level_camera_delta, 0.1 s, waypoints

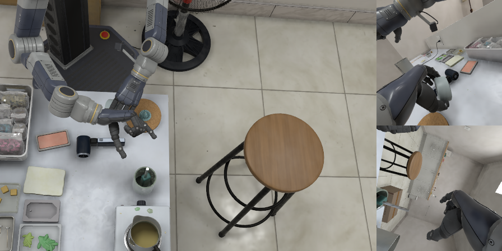R 65 1270 458, 58 31 -75, 81 -10 58, 59, tips 15 -4 124, 15 97 125, 6 43 74, -10 40 66, -22 39 60. L -9 1460 648, -34 90 -26, 29 36 88, 62, tips 15 -10 125, 21 -87 125, 4 -87 125, -12 -81 122, -28 -83 109. Camera 1560, 15 91 38, 99 -16 0

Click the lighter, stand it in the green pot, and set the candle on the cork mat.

R499499500500501501499t500500500i500500500m500500499r500500499l500500500 L475505495484515473486t501477497i501514500m500509499r500500500l500500500
